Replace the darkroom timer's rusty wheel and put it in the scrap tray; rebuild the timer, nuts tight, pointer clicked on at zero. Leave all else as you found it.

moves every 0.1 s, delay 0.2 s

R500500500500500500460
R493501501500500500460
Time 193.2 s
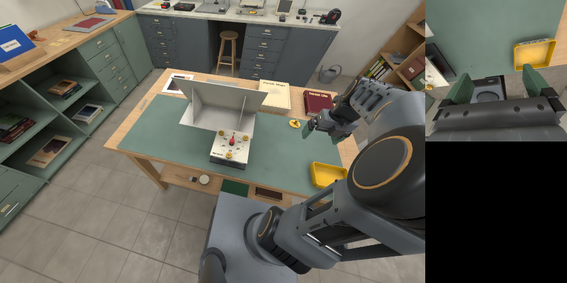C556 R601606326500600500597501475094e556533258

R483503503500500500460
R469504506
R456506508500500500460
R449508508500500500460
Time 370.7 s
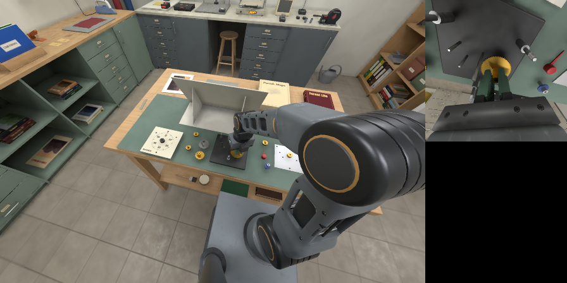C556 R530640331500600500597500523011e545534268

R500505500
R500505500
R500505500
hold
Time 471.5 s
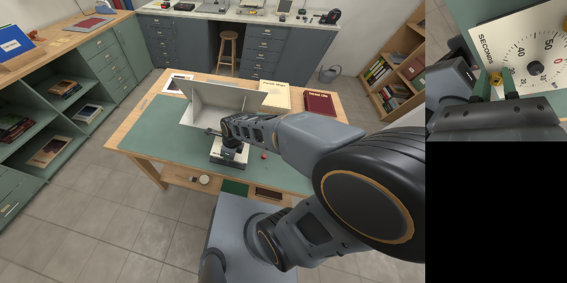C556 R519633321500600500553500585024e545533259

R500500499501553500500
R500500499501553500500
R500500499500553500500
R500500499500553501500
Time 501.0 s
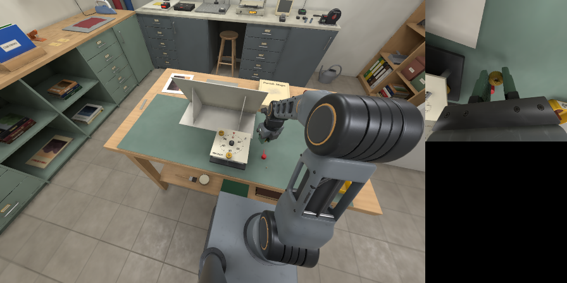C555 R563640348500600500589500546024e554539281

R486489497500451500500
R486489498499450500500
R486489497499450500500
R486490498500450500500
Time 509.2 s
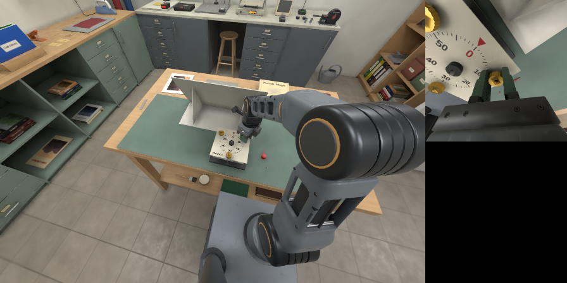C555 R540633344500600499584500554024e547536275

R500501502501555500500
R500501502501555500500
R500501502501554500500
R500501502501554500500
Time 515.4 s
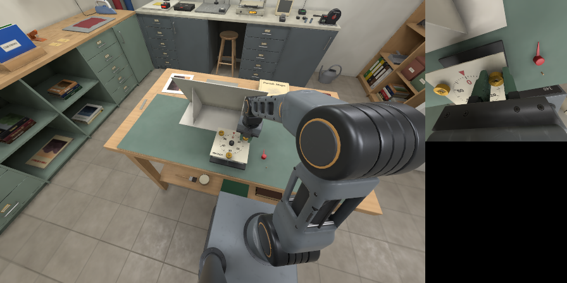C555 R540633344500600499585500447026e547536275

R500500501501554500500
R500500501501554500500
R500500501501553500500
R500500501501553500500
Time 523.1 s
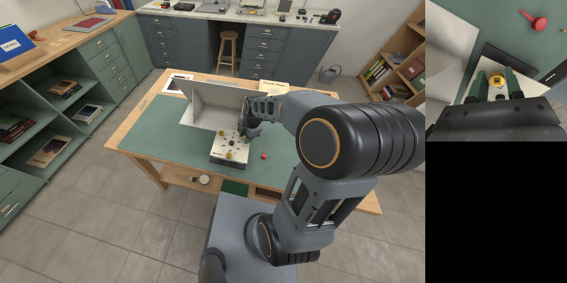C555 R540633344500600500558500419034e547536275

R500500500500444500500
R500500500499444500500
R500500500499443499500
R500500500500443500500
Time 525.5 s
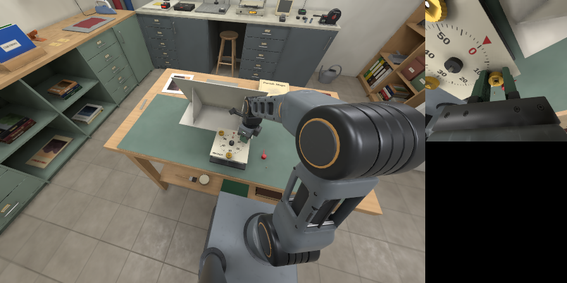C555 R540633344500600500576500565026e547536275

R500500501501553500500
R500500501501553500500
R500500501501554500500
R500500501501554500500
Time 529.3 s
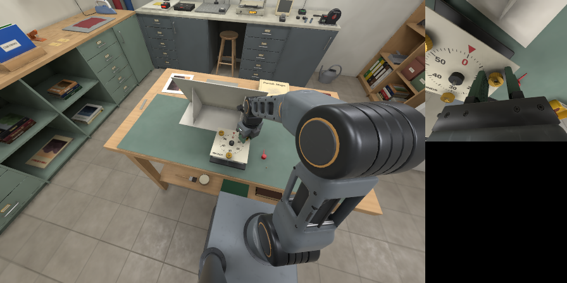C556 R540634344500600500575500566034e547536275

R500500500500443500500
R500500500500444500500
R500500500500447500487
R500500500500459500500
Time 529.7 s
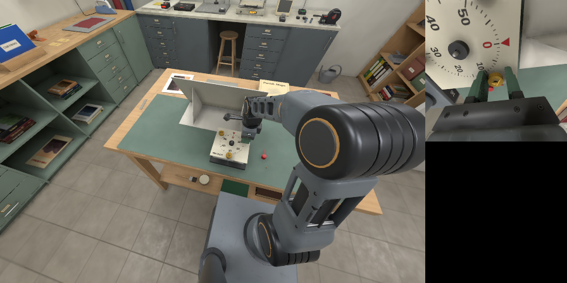C555 R540634344500600500502500600034e547536275

R501500500500474500500
R501499500500487500500
R500499501500499500500
R500499501500522500500
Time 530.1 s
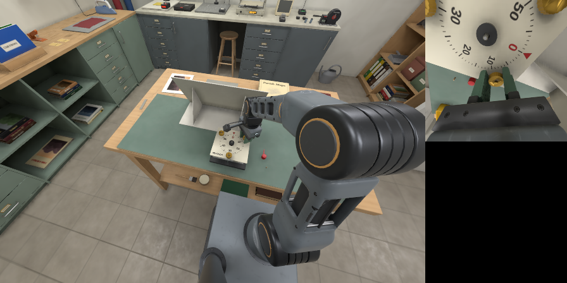C555 R540634344500600500459500591026e547536275

R500499501500542500500
R500499501500552500500
R500499501500554500500
R500499501500554500500
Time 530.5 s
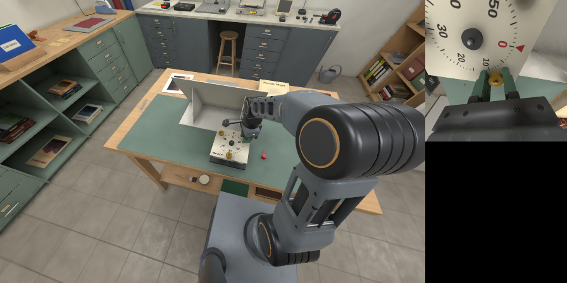C555 R540634344500600500507500600025e547536275

R500499501501554500500
R500499501501554500500
R500499501500553500500
R500499501500553500500
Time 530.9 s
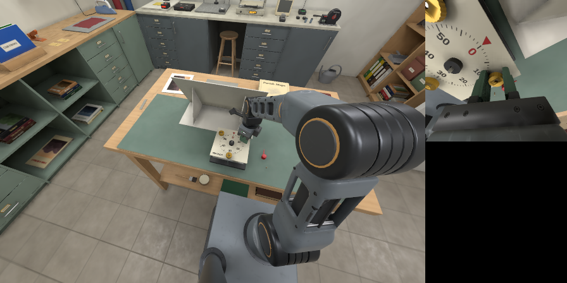C555 R540634344500600500576500565025e547536275

R500499501500554500500
R500499501501553500500
R500499501501553500500
R500499501501553500500
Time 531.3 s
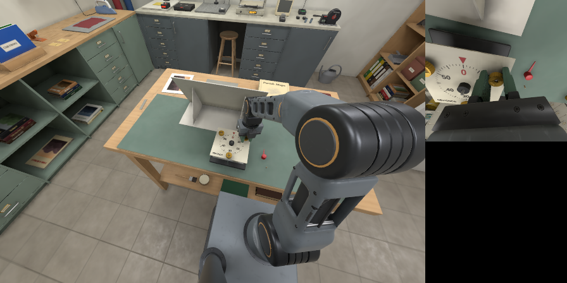C555 R540634344500600500600500493025e547536275

R500499501500553500500
R500499501500553500500
R500499501501553500500
R500500501501553500500
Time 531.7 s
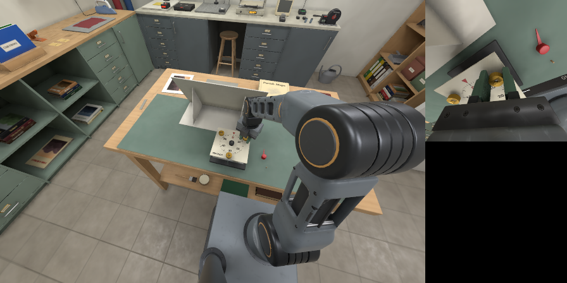C555 R540634344500600500566500425025e547536275

R500500501501553500500
R500500501501553500500
R500499501501553500500
R500500501501554500500
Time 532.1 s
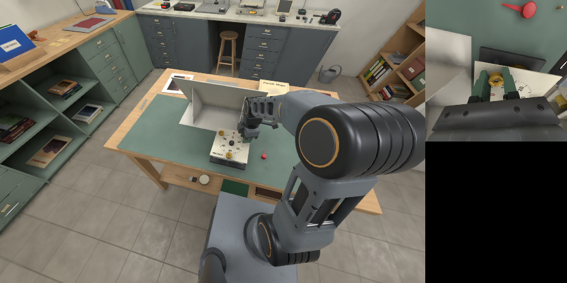C555 R540634344500600500493500400025e547536275

R500500501501550500510
R500500501501532500508
hold
R500500501500502500500
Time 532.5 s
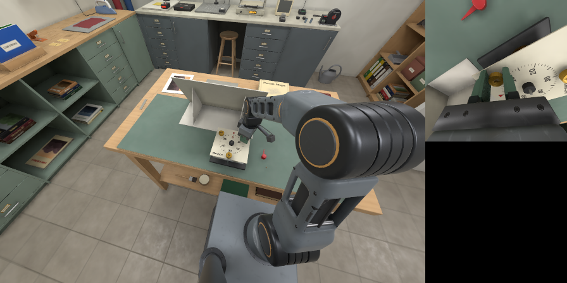C555 R540634344500600500433500425025e547536275

hold
R500500500
hold
hold
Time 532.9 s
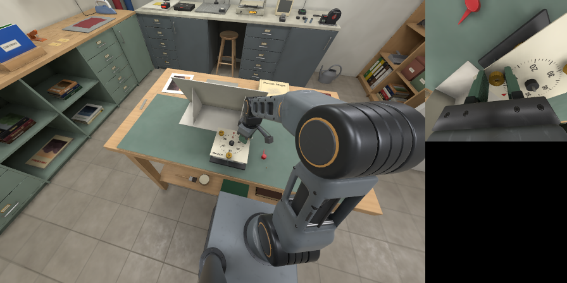C556 R540634344500600500432500427033e547536275

hold
R500500500500477500500
R500500500500454500500
R500500500500444500500
R500499500500443500500
R500499500500444500500
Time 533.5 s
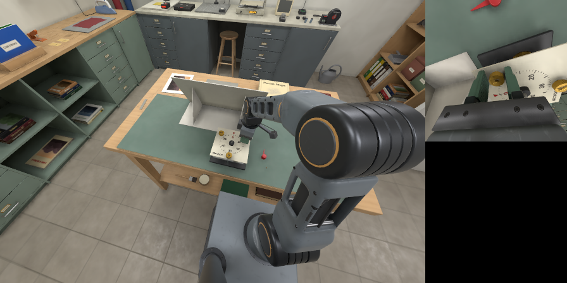C556 R540634344500600500479500402033e547536275

R500500500500444500500
R500500500499443500500
R500500500499444500500
R500500500500444500500
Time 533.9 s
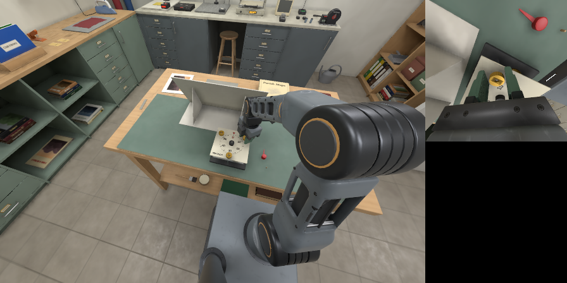C555 R540634344500600500559500419033e547536275

R500500500500444500500
R500500500500443500500
R500500500500443500500
R500500500500443500500
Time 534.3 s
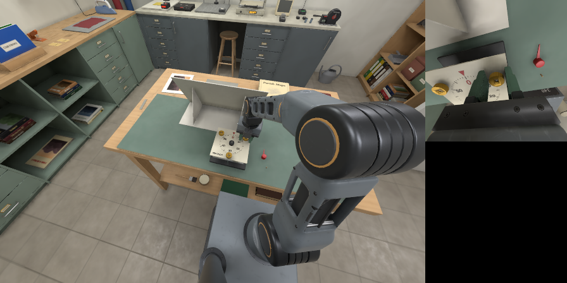C556 R540634344500600500599500488033e547536275

R500500500500444499500
R500500500500444499500
R500500500499443500500
R501500500499443500500
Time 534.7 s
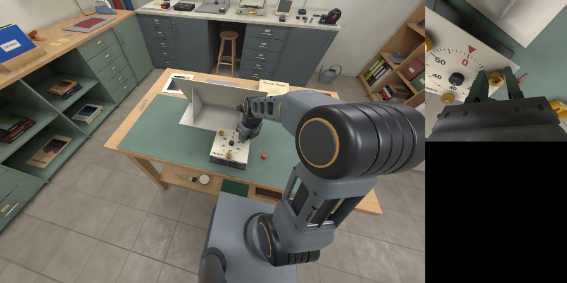C556 R540634344500600500575500566033e547536275

R501500500500444500500
R500500500500444500500
R500500500500446500486
R500500500500458500500
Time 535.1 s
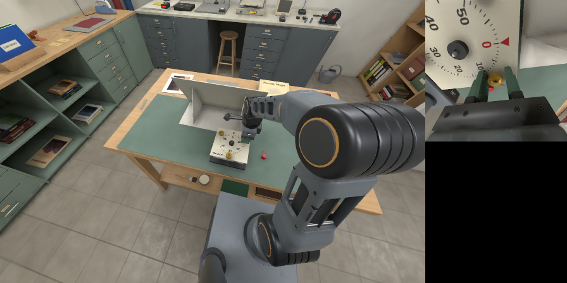C555 R540634345500600500502500600033e547536275

R500500500500474500500
R500500500500488500500
R500500501500496500500
hold
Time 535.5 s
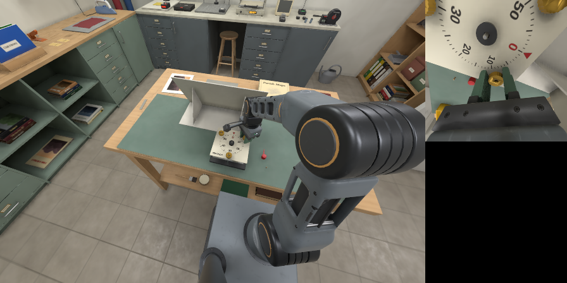C555 R540634344500600500459500591025e547536275

hold
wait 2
R500500501500523500500
R500500501501545500500
R499500501501555500500
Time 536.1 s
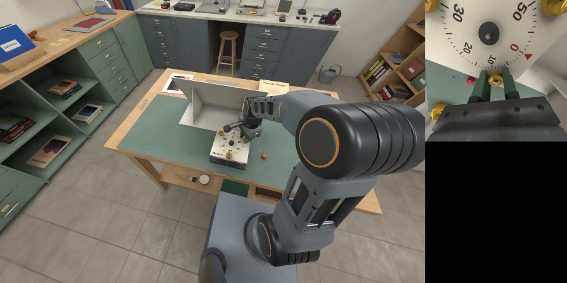C555 R540634344500600500470500595025e547536275

R499500501501556500500
R499500501501556500500
R499500501501556500500
R499500502501556500500
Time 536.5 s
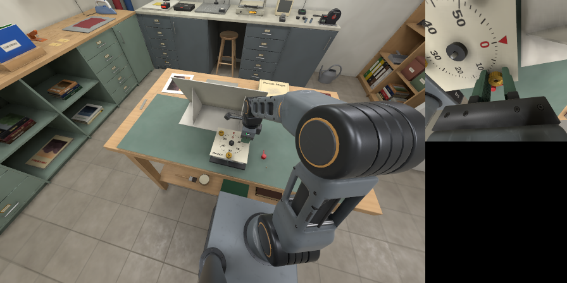C555 R540634344500600500548500588024e547536275

R499500502501556500500
R500500502501556500500
R500500502501556500500
R500500502501556500500
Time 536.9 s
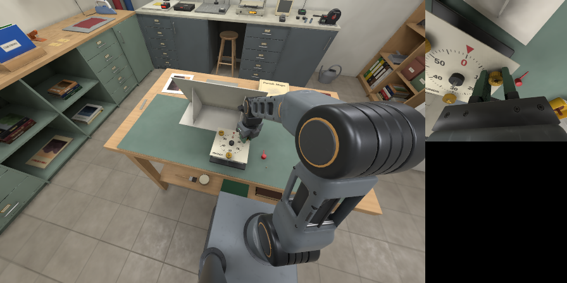C555 R540634344500600499597500526024e547536275

R500500502501556500500
R500500502501556499500
R500500502501555499500
R500500502501547500500
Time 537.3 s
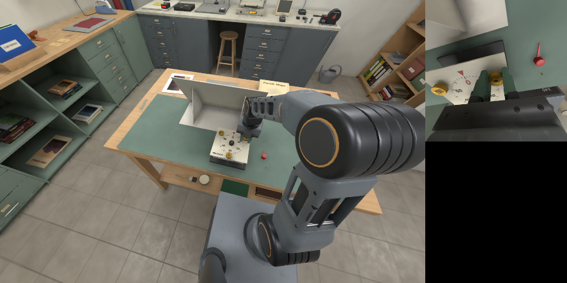C555 R540634344500600499585500448024e547536275

R500500502501539500500
R500500502501535500500
R500500502501534500500
R500500502501534500500
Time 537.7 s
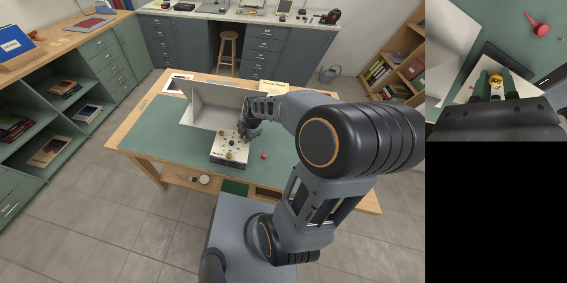C555 R540634344500600499541500409024e547536275

R501500501501533500500
R501500501501526500500
R500500501500518500500
R500500500500495500500
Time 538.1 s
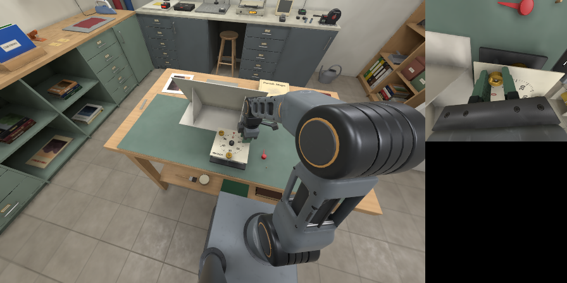C555 R540634344500600500499500400024e547536275

hold
hold
hold
hold
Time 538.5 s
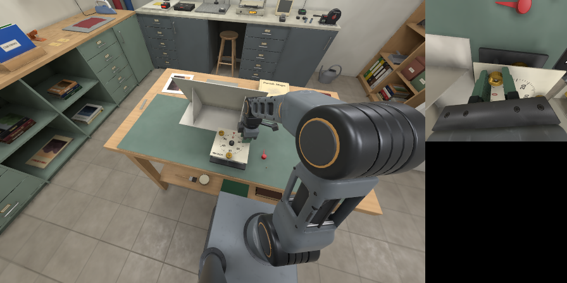C555 R540634344500600500503500400024e547536275

R501500500500499500512
hold
hold
R500500500
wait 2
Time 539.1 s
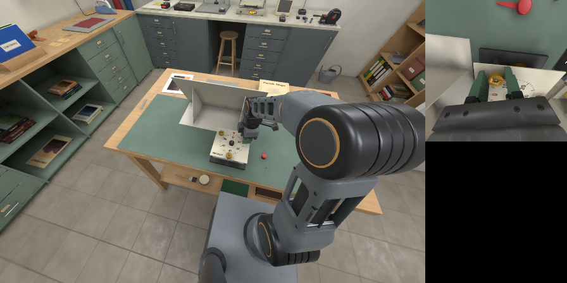C556 R540634344500600500503500400036e547536275

R500496500500499500500
R501488500500496500500
R504481498500490500500
R511481493500483500500
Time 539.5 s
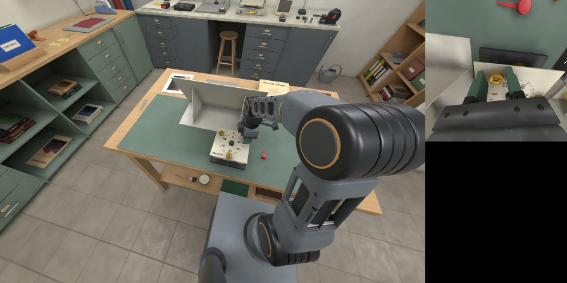C556 R540632344500600500506500400036e547536273

R518488489500475500500
R525501485499466500500
R528511483499460499500
R528518483500457500500
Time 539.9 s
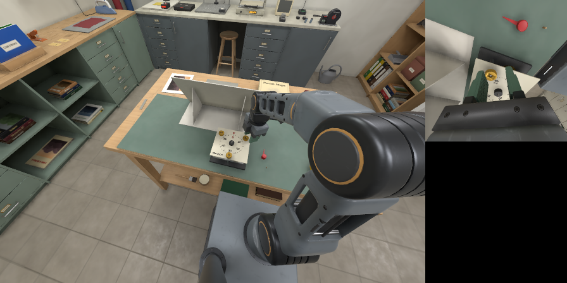C555 R547627340499600500541500409036e549534267

R527521483500456500500
R526525484500457500500
R523525486500463499500
R517522490500474499500
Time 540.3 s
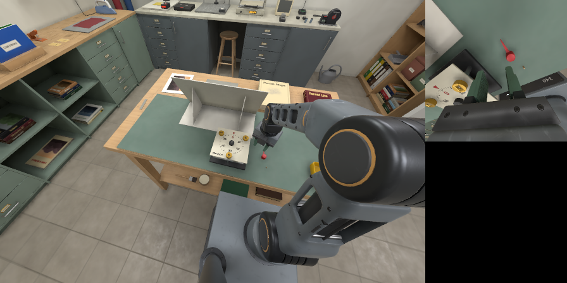C555 R559636333499600500587501451036e552534267

R510518494500485500500
R505515497499493500500
R502511499
R500506500
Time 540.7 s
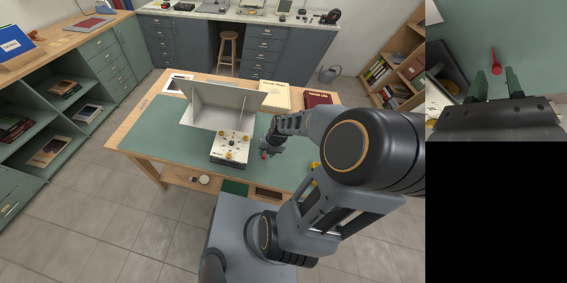C556 R564644330499600500597500475036e554535271

hold
hold
R500506500501501500500
R499512499
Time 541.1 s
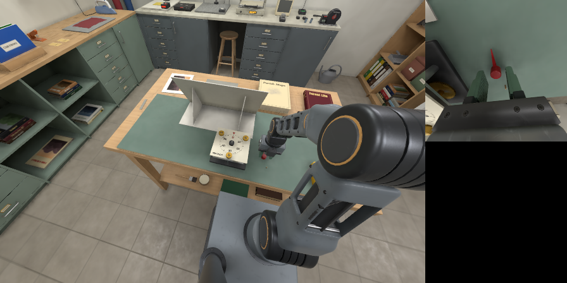C556 R564646330500600499597500476036e554535272

R499513499
R499511499
R500506500
hold
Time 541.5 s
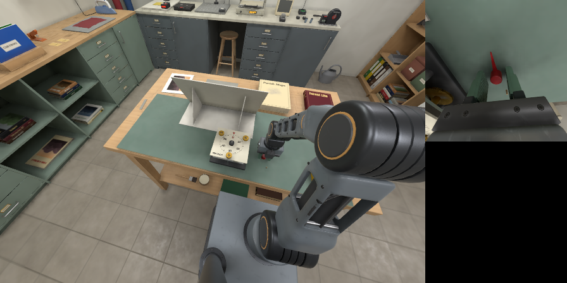C556 R563651330500600500597500475036e554537275

hold
R500500500500500500477
hold
hold
hold
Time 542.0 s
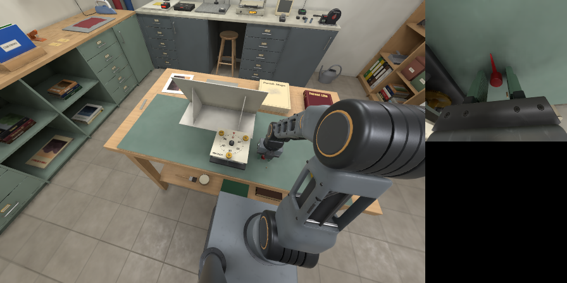C556 R563651330500600500597500475036e554537276

hold
hold
hold
R500500500500500500492
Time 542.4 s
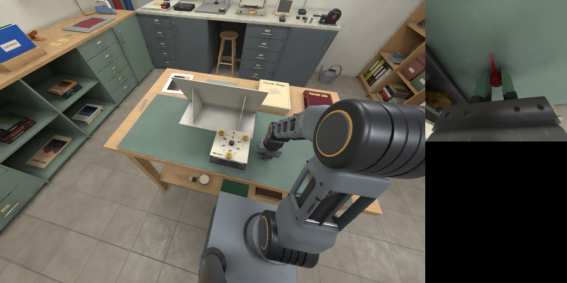C556 R563651330500600500597500475021e554537276

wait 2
R500490500
R498479500
R492467501
R484461503
R474462506
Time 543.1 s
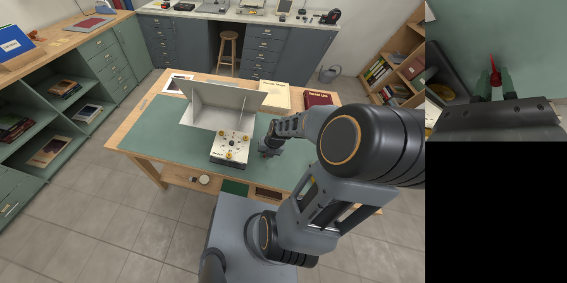C556 R562643330500600500597500475021e553535269

R466467508
R460475509
R456480509500500500500
R454487510
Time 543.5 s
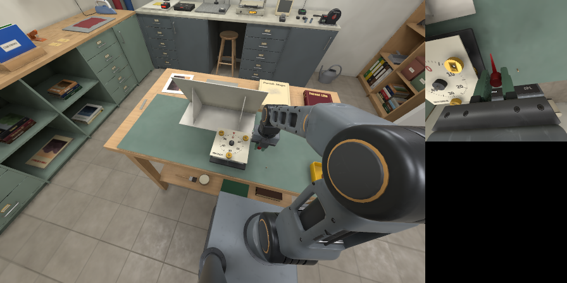C555 R549629333500600500597500475021e549533262

R453492510
R458498509
R465501507
R477505505
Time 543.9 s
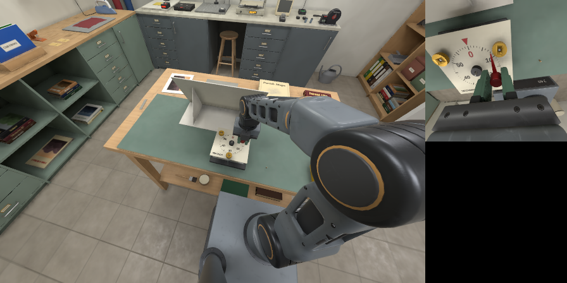C556 R530625336501600500597499475021e546533264

R488507503
R496506501
hold
hold
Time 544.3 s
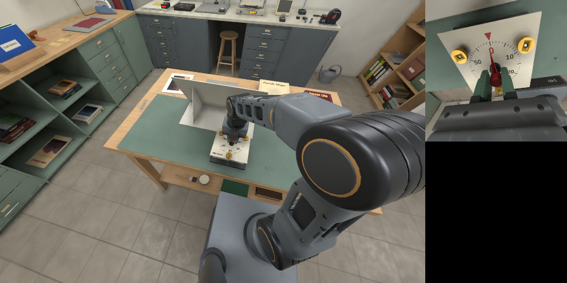C556 R523627338500600500597500475021e544534268

R500500500
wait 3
R500501501
R500503501
R500505500
R500505500
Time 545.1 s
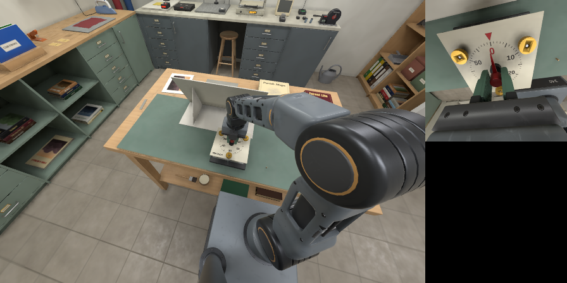C556 R523628338500600500597500475021e544534268

R500505500
R500506500
R500506500
hold
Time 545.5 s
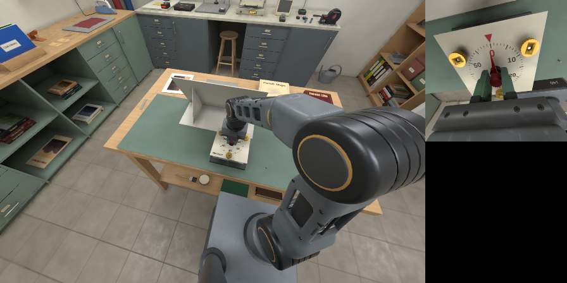C556 R523630338500600500597500475021e544535269

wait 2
R500504500
R500506500
R500508500
hold
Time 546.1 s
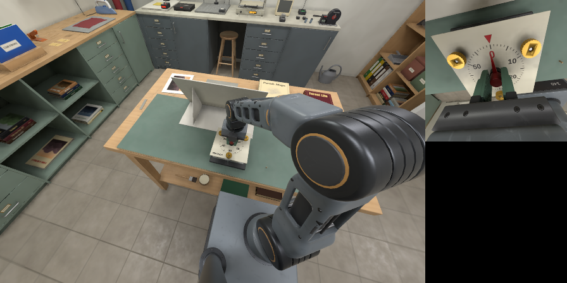C555 R523631338500600501597500475021e543535270

R500504500
R500500500
R500498500
R500497500
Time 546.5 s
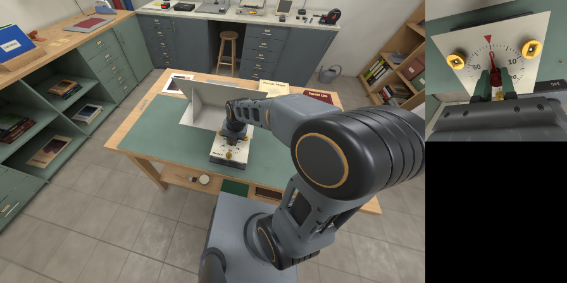C556 R523631338500600500597500475021e543535270

hold
hold
R500499500
R500500500500500500515
R500501500
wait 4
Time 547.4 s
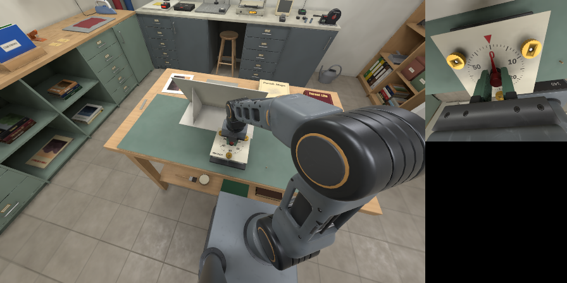C555 R523631338500600500597500475025e543535270

R500498500
R500490500
R500480499500500500525
R501471497
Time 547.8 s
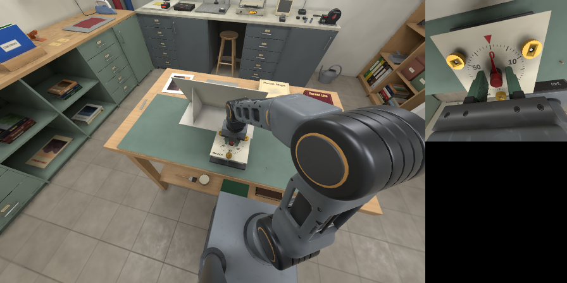C556 R523631338500600500597500475036e544535269

R502467494
R503462492
R503458489
R503458489
